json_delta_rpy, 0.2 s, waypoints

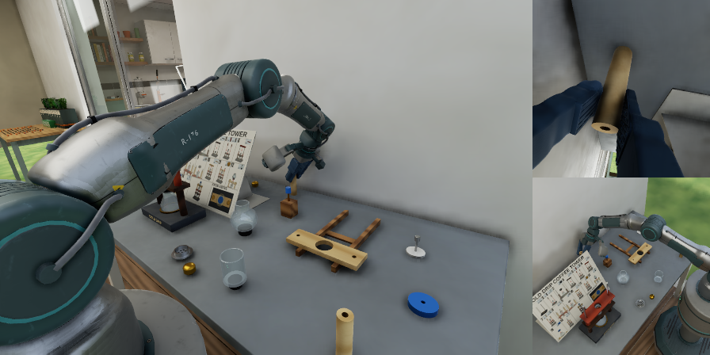R 826 120 73, 19 53 -83, -94 34 0, 22. Base. Camera -23 -320 423, 79 51 -34, 52 -85 -7

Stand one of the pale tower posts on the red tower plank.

{"arm": {"position": {"x": -0.4, "y": 0.0, "z": -0.3}, "rotation": {"roll": 0.0, "pitch": -0.1, "yaw": 0.0}, "grip": 0.17}, "base": {"forward": 0.1, "left": 0.2, "turn_left": 0.0}}
